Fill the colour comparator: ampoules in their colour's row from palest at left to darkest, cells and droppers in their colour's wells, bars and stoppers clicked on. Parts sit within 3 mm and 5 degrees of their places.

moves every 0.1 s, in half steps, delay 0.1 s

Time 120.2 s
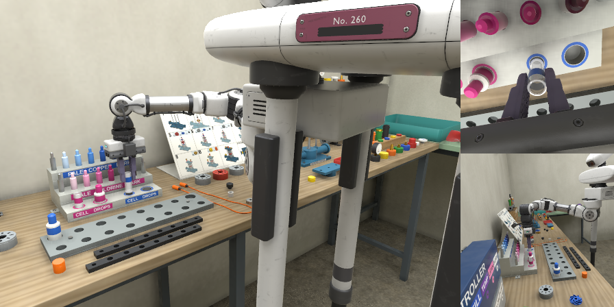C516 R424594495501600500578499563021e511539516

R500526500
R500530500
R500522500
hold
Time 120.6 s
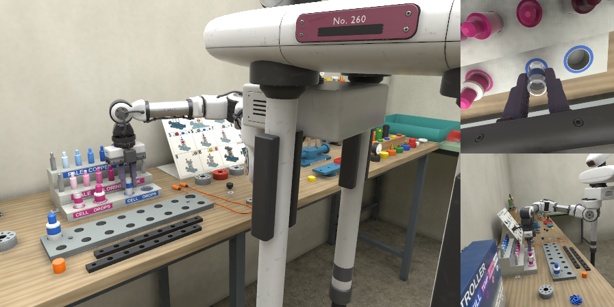C516 R424600495501600500578499563021e511542517

hold
R500500500500500500513
hold
hold
hold
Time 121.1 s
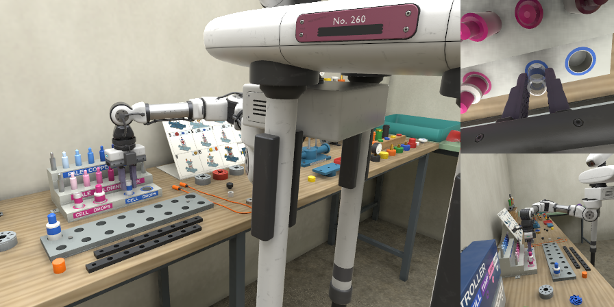C516 R424600495501600500578499563028e511542517

hold
hold
R500496500
R500470500
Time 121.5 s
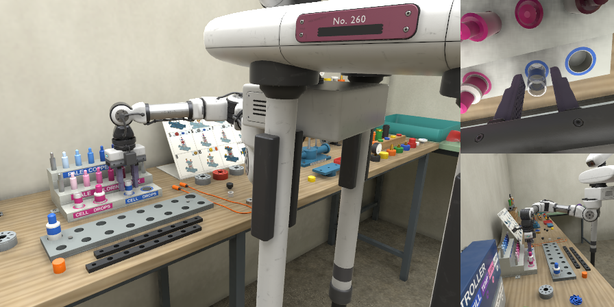C516 R424600495501600500578499563034e511541517

R499440499
R493414487
R486408469500498500512
R472428438
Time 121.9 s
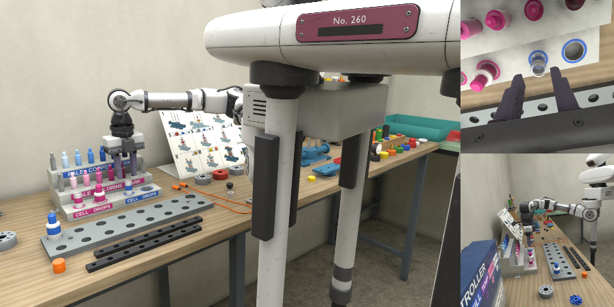C516 R423585493501600500578499563034e509534515

R461462415
R453494398
R451510396
R451516394
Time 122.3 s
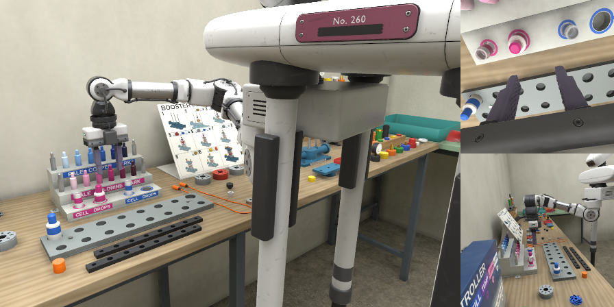C516 R414581474501600501577499563046e496530510

R451518394
R451518394
R453518395
R453516398499500501500
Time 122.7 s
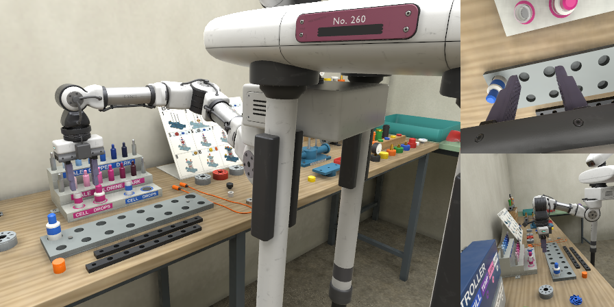C516 R404584452501600501577499563046e479531502

R454516402
R462514419
R472510440
R486504469
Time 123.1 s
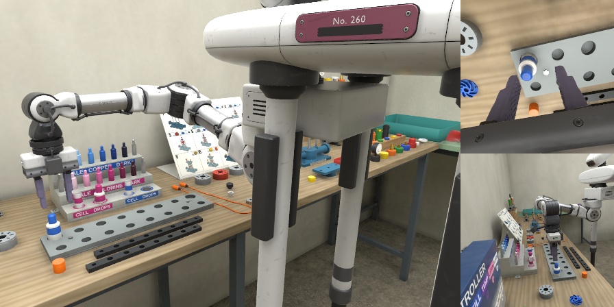C516 R396587436501600501577499563046e466532492

R494500489
R499500499
hold
hold
R500522500
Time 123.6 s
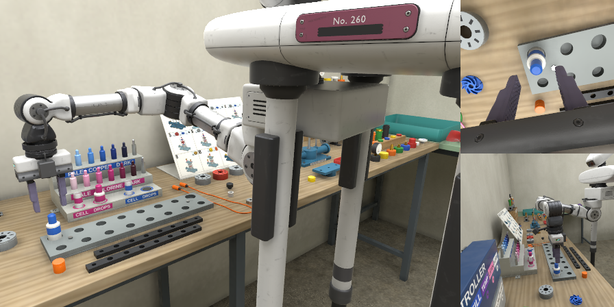C516 R396587434501600500578499563046e465532491

R500544500
R500558500e497522506
R499556501e499516504
R500550500e497516503
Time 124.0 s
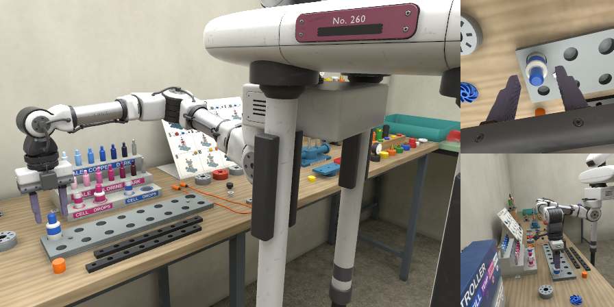C516 R396597434501600500577499563046e465535492

R500542500e499518504
R500524500500502500500e497516503
Re500510503
hold
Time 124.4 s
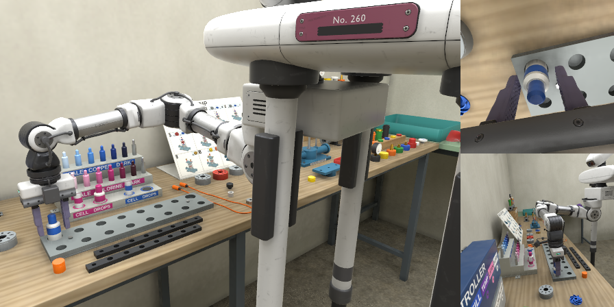C516 R396603434501600500578499563046e464539492

R500500500500500500480
hold
hold
hold
hold
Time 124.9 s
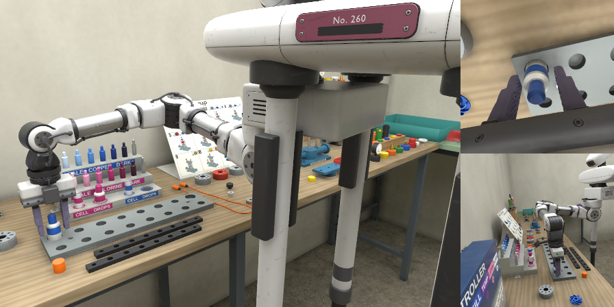C516 R396603434501600500578499563030e464539492

hold
hold
R500500500500500500496
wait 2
R500472500
R500440503
R507412513
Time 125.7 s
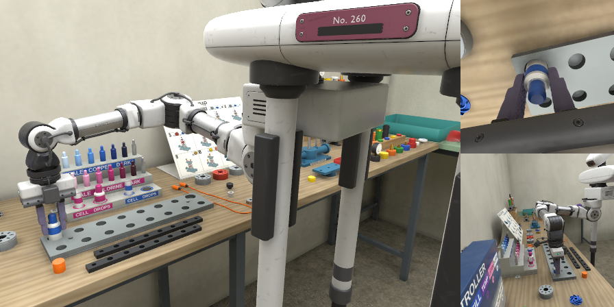C516 R395600434501600500578500563029e465536492

R515406527
R529420553
R543444575
R553472594500500500500
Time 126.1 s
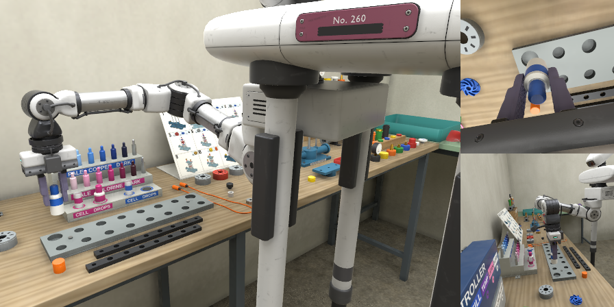C516 R400583441500600500578500563029e473529497

R557488598
R556498599
R556500599
R556498599
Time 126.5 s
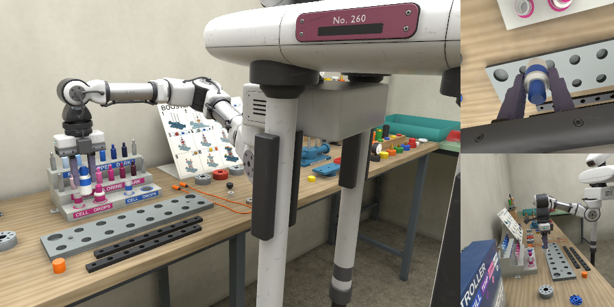C516 R411580461500600500578500563029e491530508

R557498598
R556498599e585502526
R556498599
R556500599
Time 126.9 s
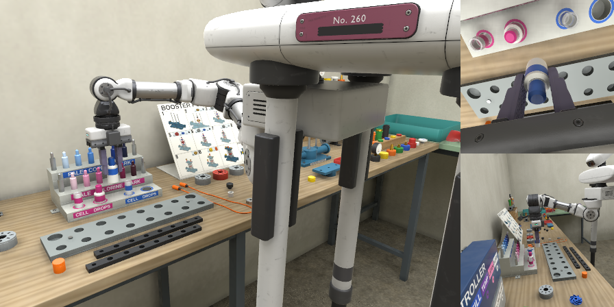C516 R422580481500600500578500563029e508531514

R556506597
R550528588
R542550577
R527564550
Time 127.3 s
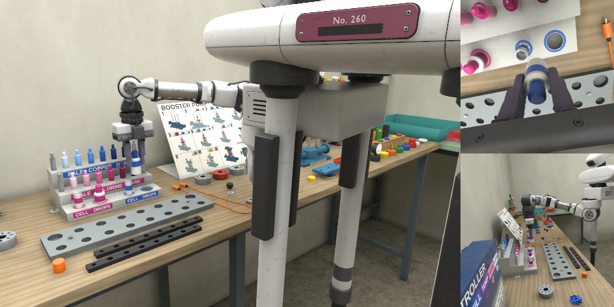C516 R433583500500600500578500563029e522536517

R513562524
R503546506
R500526500
hold
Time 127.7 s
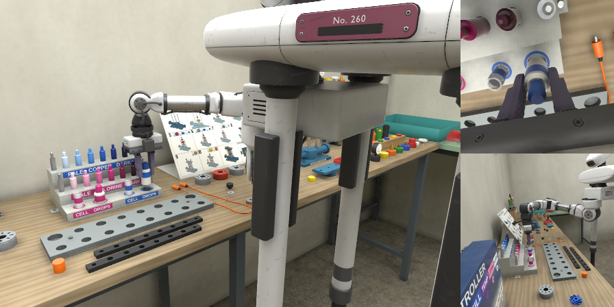C516 R436594505501600500578500563029e525540518

hold
hold
hold
R501506499
R503514497
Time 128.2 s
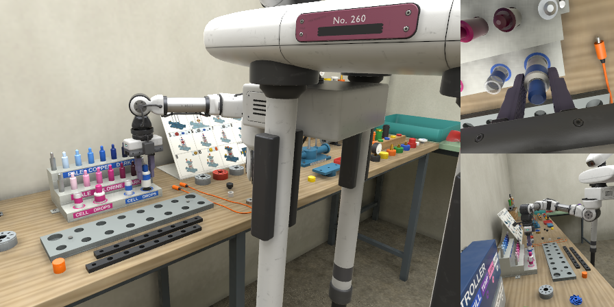C516 R436595505500600500578500563029e525541518

R503522497
R501524499
R500528500
R500530500
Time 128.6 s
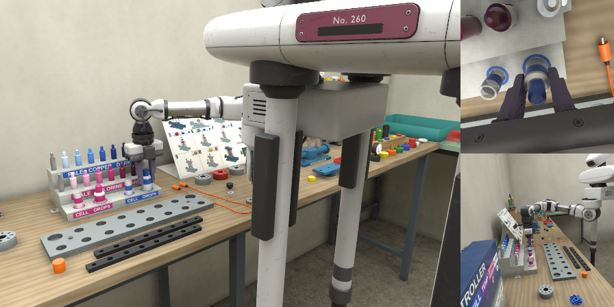C516 R436600504501600500578500563029e525543518

R500520500
hold
hold
hold
R500500500
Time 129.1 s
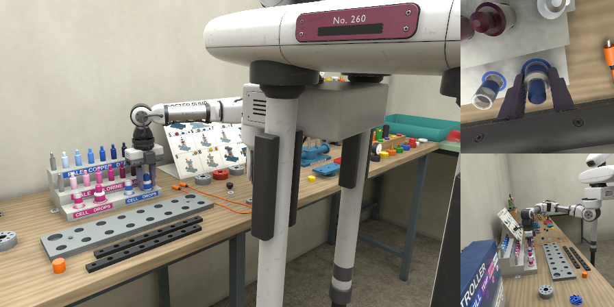C516 R436602504501600500578500563029e525544518

R500500500501500499513
hold
hold
hold
hold
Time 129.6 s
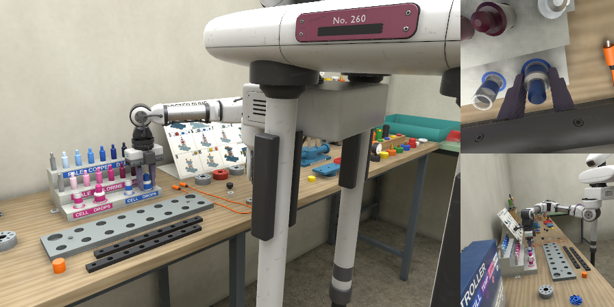C516 R436602504501600501578499563040e525544518

hold
R500484500
R500456500
R501428493
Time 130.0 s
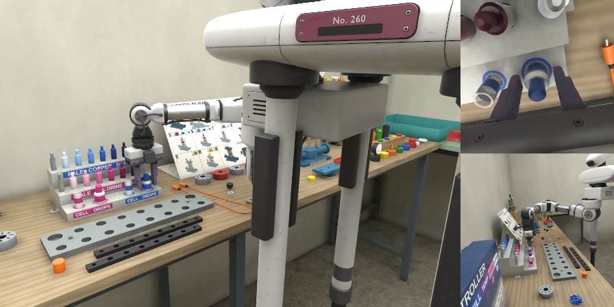C516 R436599504501600501578499563042e525542518

R507408479
R510418468500506500497
R513446462500518500500
R510478462500530500500
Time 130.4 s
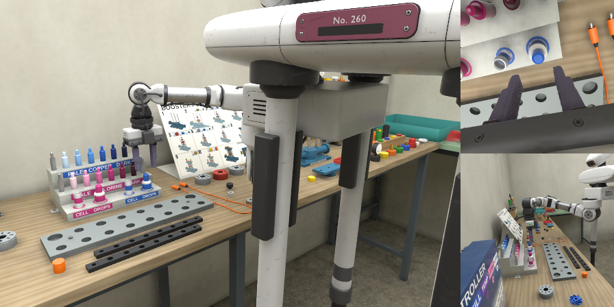C516 R438583499501600501581499559039e525534516

R510494465500536500500
R512502463500540500500
R513506459497540500500
R514508452497540500500
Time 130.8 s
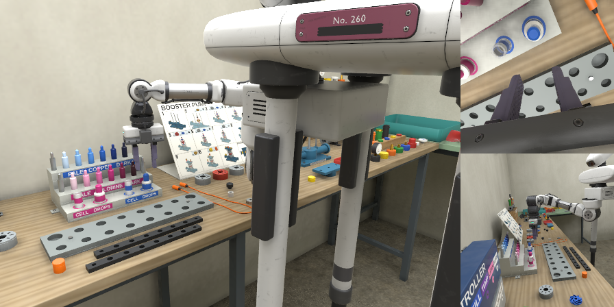C516 R440583491501600501594499535039e526531515

R516510448500540500500
R516512445500540500500
R517512444500540500500
R516512445500540500500
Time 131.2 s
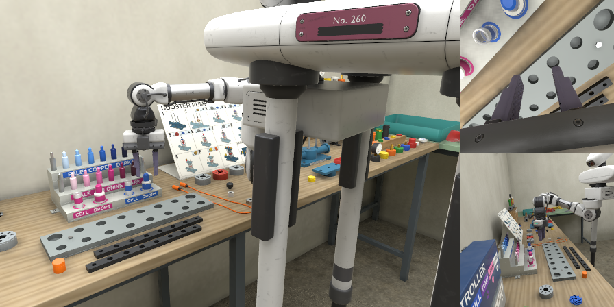C516 R443585480501600500600499508039e526527514

R516512445500540500500e490502501
R516512445499540499500e486516506
R516514445497540500500e486510503
R516512445500540500500
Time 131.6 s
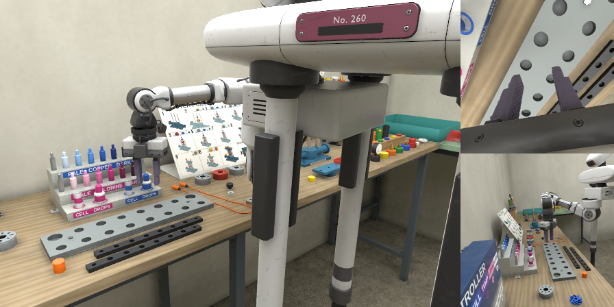C516 R446588469501600500598499480039e524528514

R517512444500540500500e484488496
R517512444500540500500e479506501
R516512445499540501500e477512503
R516512445500540500500e473498498
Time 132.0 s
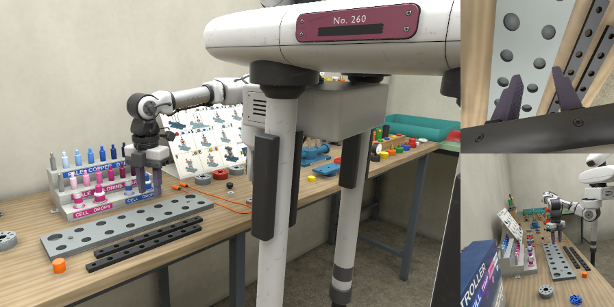C516 R449590458500600500589500454039e520527514

R516512445500540500500e472490494
R516512445500540500500e465506498
R515512446500540500500e462514501
R513510453499534499500e466504497
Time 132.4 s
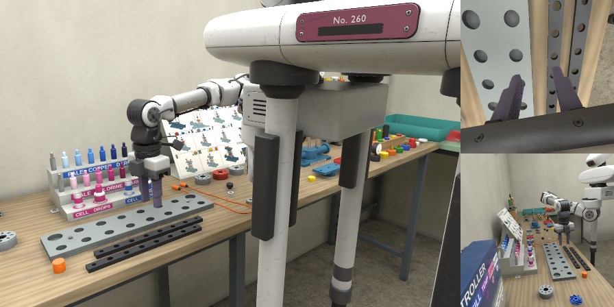C516 R453593447500600500573500431039e513527513

R512508463500528500500
R507506476500518500500
R503502489
hold
